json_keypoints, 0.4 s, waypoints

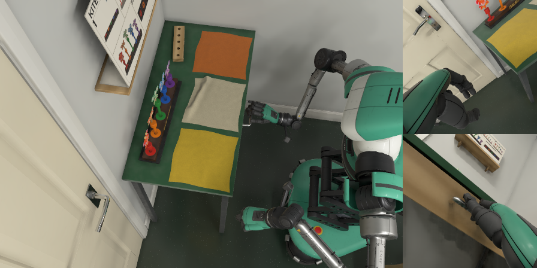R 508 -247 641, 91 -1 -42, 42 -1 91, 0, tips 64 96 80, 23 81 105, 5 84 111, -13 79 106, -33 107 100. L 458 319 932, 0 1 -100, -100 6 0, 26, tips 15 -26 124, 24 -67 126, 7 -67 125, -10 -41 66, -21 -39 60. Base. Camera 543 681 2293, 9 -44 -89, -99 -16 -2
{"right": {"points": [398.8, -246.2, 691.4, 503.5, -246.7, 631.9, 511.9, -246.9, 650.0], "thumb": [64.4, 95.6, 80.0], "index": [23.4, 81.1, 105.2], "middle": [4.5, 84.1, 110.8], "ring": [-13.0, 78.7, 106.4], "little": [-33.1, 107.2, 100.3]}, "left": {"points": [458.1, 318.4, 1052.3, 434.8, 320.9, 932.4, 481.1, 318.0, 932.3], "thumb": [14.9, -25.9, 124.1], "index": [23.5, -67.2, 125.6], "middle": [7.0, -67.4, 124.8], "ring": [-9.7, -40.6, 65.6], "little": [-21.0, -38.8, 59.9]}, "base": [0.0, 0.0, 0.000]}

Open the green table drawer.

{"right": {"points": [385.7, -245.4, 691.3, 490.8, -246.1, 632.5, 499.1, -246.2, 650.7], "index": [23.5, 80.3, 104.4], "middle": [4.5, 84.0, 110.8], "ring": [-13.1, 78.1, 105.9], "little": [-33.2, 108.0, 99.7]}, "left": {"points": [457.5, 318.4, 1052.6, 434.3, 320.8, 932.7, 480.5, 318.0, 932.6], "thumb": [15.3, -25.4, 124.3], "index": [24.3, -67.0, 125.6], "middle": [7.3, -67.2, 124.8], "ring": [-9.7, -40.7, 65.5], "little": [-20.8, -38.7, 59.9]}}
